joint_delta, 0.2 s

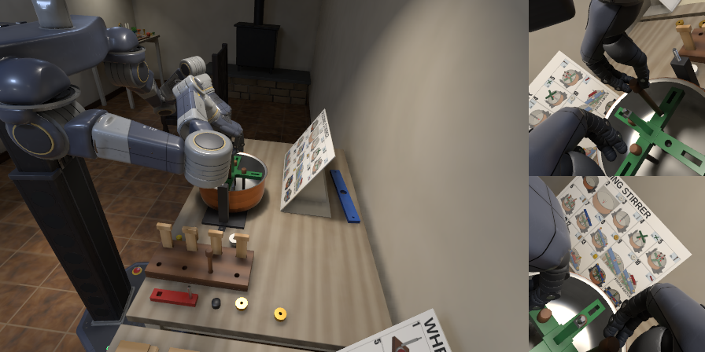R joints 3 82 -85 105 46 -95 87, 410 83 237, 0 2 -100, 98 18 1, 13, tips 16 30 124, 24 59 126, 7 57 126, -10 43 58, -21 42 52. L joints 78 52 -69 132 66 -92 4, 361 201 243, 0 0 -100, -82 57 0, 32, tips 15 -23 124, 24 -70 126, 6 -70 125, -10 -40 66, -21 -39 59. Torso joints 630. Base. Camera 441 -714 696, 9 81 -57, 100 -7 7

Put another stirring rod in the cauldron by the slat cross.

R503491491501490506503487t500507498i499497499m500495498r500500500l500500500 L500500500500500500500500t500500500i500500500m500500500r500500500l500500500 B500500500
